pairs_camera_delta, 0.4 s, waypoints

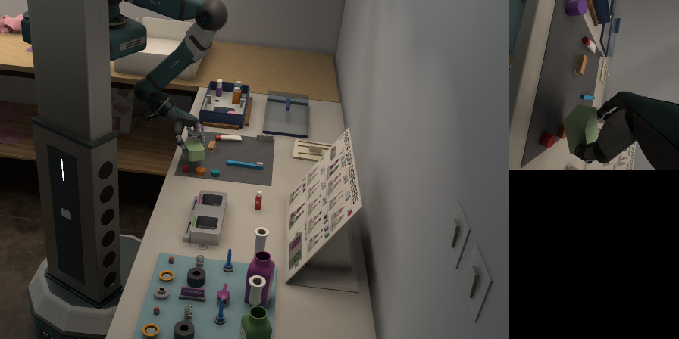R -201 -78 1944, 29 93 -23, 88 -16 44, 32, tips 17 15 125, 15 79 125, 6 45 62. Base. Camera 1026, 10 -86 -51

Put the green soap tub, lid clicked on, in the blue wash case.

position x=+18 y=-76 z=+54 rotation rx=+0.9 ry=-13.8 rz=-8.4 grip=-15 thumb thumb_x=-1 thumb_y=+15 thumb_z=-2 index index_x=+1 index_y=-14 index_z=-2 middle middle_x=+0 middle_y=+0 middle_z=+0
